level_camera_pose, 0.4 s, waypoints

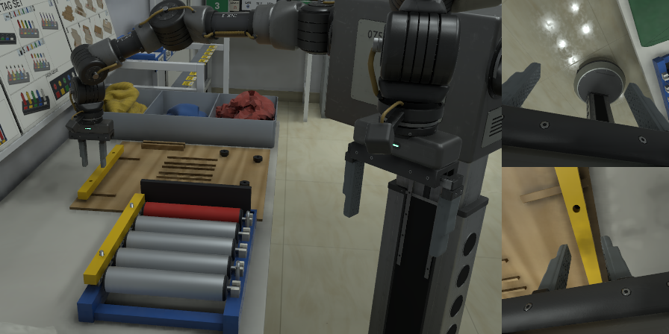R -413 616 1446, 0 100 0, -100 0 7, 40. L 178 319 590, 0 100 0, -68 0 73, 110. Base. Camera 691, 1 39 92, 100 -3 0
R397654611500600500400500507040 L545580398500600500432500573110 B500500500

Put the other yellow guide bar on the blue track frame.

R398664618
